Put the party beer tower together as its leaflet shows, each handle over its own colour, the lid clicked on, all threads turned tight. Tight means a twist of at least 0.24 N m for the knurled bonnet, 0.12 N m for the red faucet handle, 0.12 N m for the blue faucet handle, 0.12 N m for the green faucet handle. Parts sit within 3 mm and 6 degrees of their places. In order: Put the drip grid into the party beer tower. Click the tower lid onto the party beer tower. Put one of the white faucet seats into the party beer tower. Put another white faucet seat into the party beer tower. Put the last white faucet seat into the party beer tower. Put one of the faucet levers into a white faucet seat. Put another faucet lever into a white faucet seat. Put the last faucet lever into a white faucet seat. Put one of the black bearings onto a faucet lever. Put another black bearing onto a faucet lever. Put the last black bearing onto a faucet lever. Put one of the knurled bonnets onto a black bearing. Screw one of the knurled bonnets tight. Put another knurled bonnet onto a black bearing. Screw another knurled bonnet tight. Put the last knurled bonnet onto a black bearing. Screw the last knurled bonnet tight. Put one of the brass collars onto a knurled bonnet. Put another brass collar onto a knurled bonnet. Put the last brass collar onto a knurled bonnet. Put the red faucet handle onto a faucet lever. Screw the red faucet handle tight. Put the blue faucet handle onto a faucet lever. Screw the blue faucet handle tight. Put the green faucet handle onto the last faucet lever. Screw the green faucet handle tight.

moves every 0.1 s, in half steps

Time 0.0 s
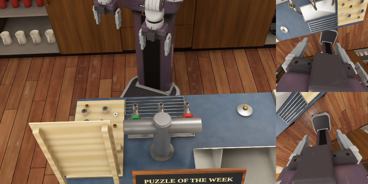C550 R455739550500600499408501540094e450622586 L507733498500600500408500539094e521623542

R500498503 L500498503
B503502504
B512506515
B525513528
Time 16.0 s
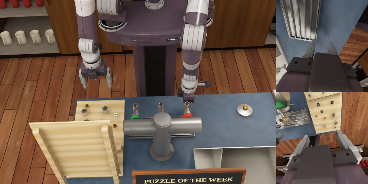C550 R445760476500600500400500501094e452639502 L547821490499600500500500600044e541696473

L608500502502502499500e641506482
L607502500e641504499
L607502500e638500514
L607500500e631498525
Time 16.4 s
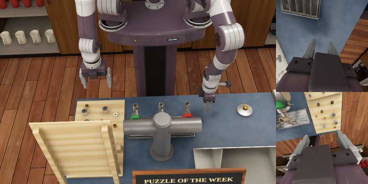C550 R445760476500600500400500501094e452639502 L571821490499600500501500600044e572696472

L607500500
L608502499
L607502498
L607500498
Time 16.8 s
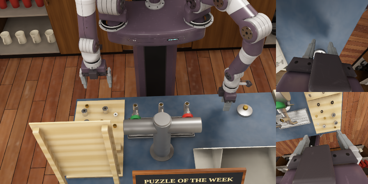C550 R445760476500600500400500501094e452639502 L594822490499600500501500600044e597695482

L606500499
L601500500
L594500500
L573500499
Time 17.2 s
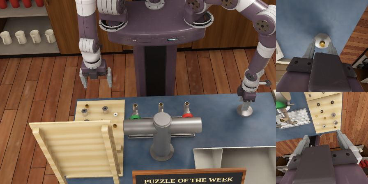C550 R445760476500600500400500501094e452639502 L615822490500600500501500600044e611695492

L547498499
L523498500499500498500
L504498502
hold
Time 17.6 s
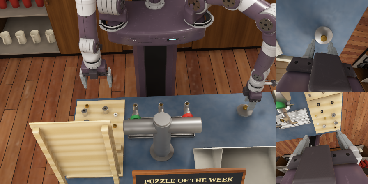C550 R445760476500600500400500501094e452639502 L620822490500600500501500600044e614695494

hold
hold
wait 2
L497498502
hold
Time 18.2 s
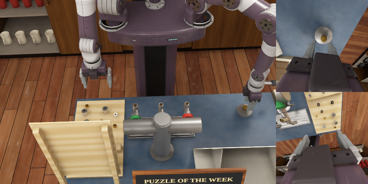C550 R445760476500600500400500501094e452639502 L620822490500600500501500600044e614695494

hold
hold
L492508506
L487520510
L489524509
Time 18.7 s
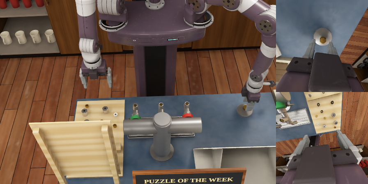C550 R445760476500600500400500501094e452639502 L618824491500600500501500600044e614697494

L492524506
L495522504
L498518504
L500510503
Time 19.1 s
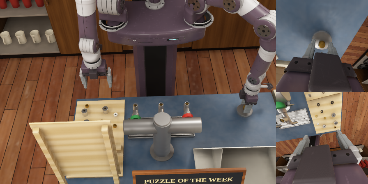C550 R445760476500600500400500501094e452639502 L618830491500600500501500600044e614703494

hold
hold
hold
L498498501500500500460
L498498501500500500460
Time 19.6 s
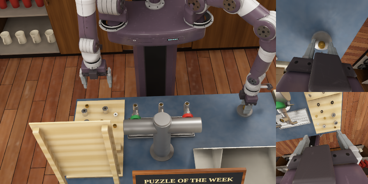C550 R445760476500600500400500501094e452639502 L617830492500600500501500600044e614703494

L498498501500500500460
L498496501500500500490
L498496501500500500490
L500498503500500500490
L500498503
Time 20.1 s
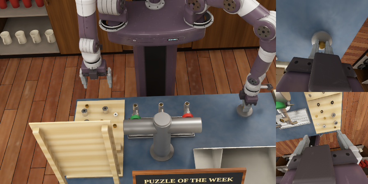C550 R445760476500600500400500501094e452639502 L617830492500600501501499600023e614703494

hold
hold
hold
hold
L497476500
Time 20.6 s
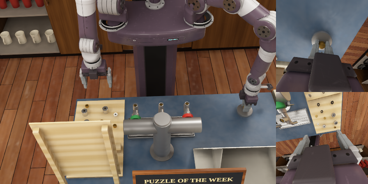C550 R445760476500600500400500501094e452639502 L618830492500600501501499600023e614703494

L493452498500498500500
L478430494500490500500
L463418488500480500500
L450416481500474500500
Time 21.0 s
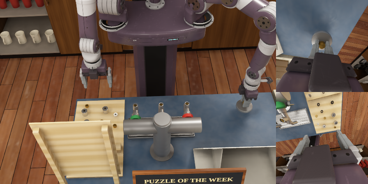C550 R445760476500600500400500501094e452639502 L613817490500600500493500600023e610689492

L440418475500472500500
L434422473501470502500
Re501500502 L431426473500466503500e436430476
L431426473500464503500
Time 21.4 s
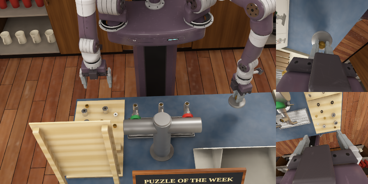C550 R445760476500600500400500501094e452639502 L600800483501600500470500595023e597672487

L434426473501466502500
L431428473500466500500e421432506
Re500502500 L428428472500466500500e420436514
L427432471501466502500e422442517
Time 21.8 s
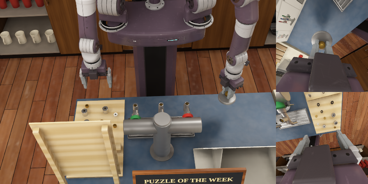C550 R445760476500600500400500501094e452639502 L584784477500600499446501584023e580658487

L425434465501464502500e424446516
L419442464500464500500
L416446464500464500500
L413454464501464502500
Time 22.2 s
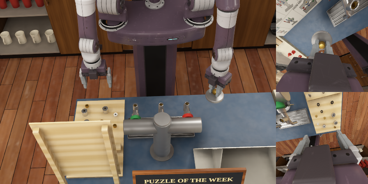C550 R445760476500600500400500501094e452639502 L567771469501600500426501567023e564647490

L409460462500464503500
L408468460500464503500
L407474458500464503500
L404478458498464501500
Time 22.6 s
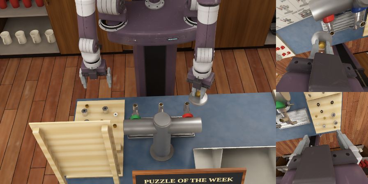C550 R445760476500600500400500501094e452639502 L548764460501600500410500544023e551644491

L404480458498466501500
L405482460500466503500
L405484460500466503500
L408488460498466501500
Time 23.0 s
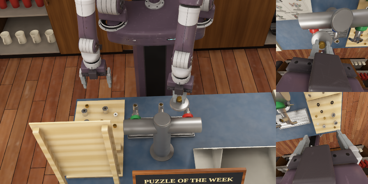C550 R445760476500600500400500501094e452639502 L527761451500600500402500520023e539647490

L416492464498470501500
L435496472498476501500
L457500480498484501500
L478500492498492501500
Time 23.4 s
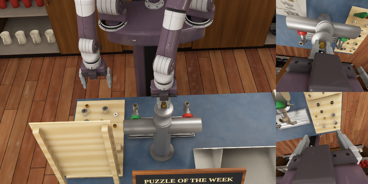C550 R444760476500600500400500501094e452639502 L512760445501600500400501502023e532651488

L493500498
hold
L501498502
hold
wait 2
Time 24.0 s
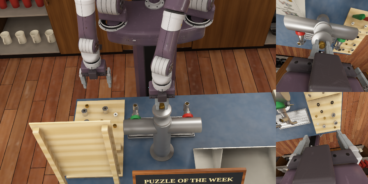C550 R445760476500600500400500501094e452639502 L511760444500600500400500501023e531652488

hold
hold
L504498502
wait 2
L502496503
hold
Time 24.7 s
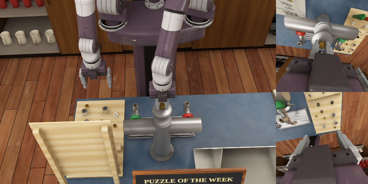C550 R445760476500600500400500501094e452639502 L512760444500600500400500501023e531651488

L502498499
L500504487
L500510474
L501516472
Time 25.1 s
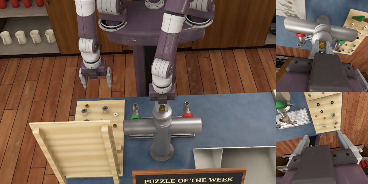C550 R445760476500600500400500501094e452639502 L512761441500600500400500501023e531654485

L501518479
L501510492
hold
hold
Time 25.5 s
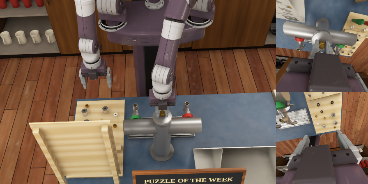C550 R445760476500600500400500501094e452639502 L512764438500600500400500501023e531657483

hold
L501500502
L503504500
L501506502
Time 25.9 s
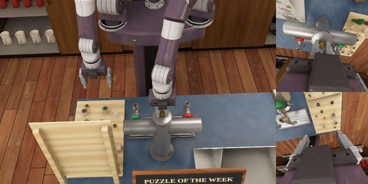C550 R445760476500600500400500501094e452639502 L512765438500600500400500501023e531657483

L501508502
L501508502
L501508502
L502508503
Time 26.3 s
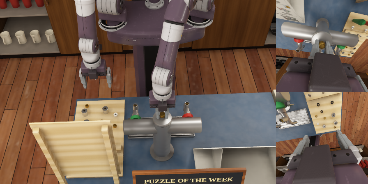C550 R445760476500600500400500501094e452639502 L511767438500600500400500501023e530659482

L502510503
L502510503
L502516503
L502520503
